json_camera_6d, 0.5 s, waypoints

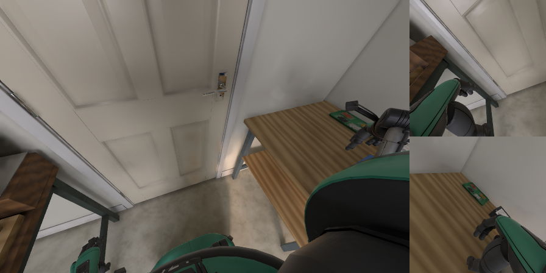R 567 29 524, 4 64 77, 82 -45 34, 41, tips 15 20 124, 24 76 125, 6 77 125, -10 40 65, -21 39 59. L -370 441 507, -14 56 82, 56 73 -40, 77, tips 15 -13 124, 21 -106 124, 4 -106 126, -13 -107 121, -21 -38 54. Base. Head -20 42. Camera 1330, 3 -68 -73
{"right": {"position": [0.567, 0.029, 0.524], "rotation": [-0.565, -0.623, 0.541, 0.825, -0.455, 0.337], "gripper": 0.041, "thumb": [0.015, 0.020, 0.124], "index": [0.024, 0.076, 0.125], "middle": [0.006, 0.077, 0.125], "ring": [-0.010, 0.040, 0.065], "little": [-0.021, 0.039, 0.059]}, "left": {"position": [-0.370, 0.441, 0.507], "rotation": [0.817, -0.405, 0.410, 0.560, 0.726, -0.400], "gripper": 0.077, "thumb": [0.015, -0.013, 0.124], "index": [0.021, -0.106, 0.124], "middle": [0.004, -0.106, 0.126], "ring": [-0.013, -0.107, 0.121], "little": [-0.021, -0.038, 0.054]}, "base": [0.000, 0.000, 0.000], "head": [-0.352, 0.741]}

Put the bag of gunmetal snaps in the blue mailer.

{"right": {"position": [0.568, 0.028, 0.530], "rotation": [-0.565, -0.620, 0.544, 0.824, -0.452, 0.341], "gripper": 0.049, "thumb": [0.015, 0.015, 0.124], "index": [0.024, 0.078, 0.125], "middle": [0.006, 0.079, 0.126], "ring": [-0.010, 0.040, 0.066], "little": [-0.021, 0.039, 0.060]}, "left": {"position": [-0.370, 0.439, 0.509], "rotation": [0.817, -0.402, 0.413, 0.560, 0.723, -0.404], "gripper": 0.077, "thumb": [0.015, -0.014, 0.124], "index": [0.020, -0.106, 0.124], "middle": [0.003, -0.106, 0.125], "ring": [-0.012, -0.106, 0.122], "little": [-0.021, -0.038, 0.054]}, "base": [0.082, -0.039, 0.000], "head": [-0.351, 0.741]}
